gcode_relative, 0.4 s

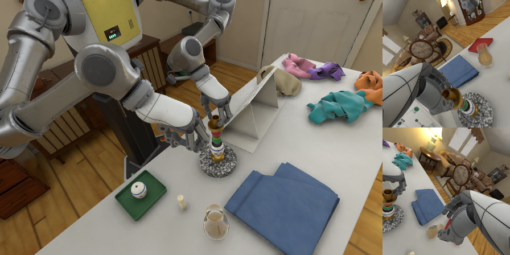R 643 -337 1144, 0 0 -100, 96 30 0, 39, tips 14 23 134, 25 78 136, 7 78 136, -11 44 71. L 614 -128 1033, 0 1 -100, -98 19 0, 28, tips 15 -28 134, 26 -73 135, 7 -71 135, -11 -45 61. Camera 848 -564 1492, -44 56 -70, 85 51 -12

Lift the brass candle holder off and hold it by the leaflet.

T1 G91 G1 X0.1 Y0.5 Z0.0 A0.0 B0.0 C0.0 S38.6
T2 G91 G1 X-0.5 Y0.4 Z-0.5 A-0.2 B0.2 C-46.4 S34.0
T2 M100 (thumb) -1.1 0.4 -0.8
T2 M100 (index) 0.0 1.1 0.0
T2 M100 (middle) 0.0 -1.1 0.0
T2 M100 (ring) 0.0 1.7 5.9
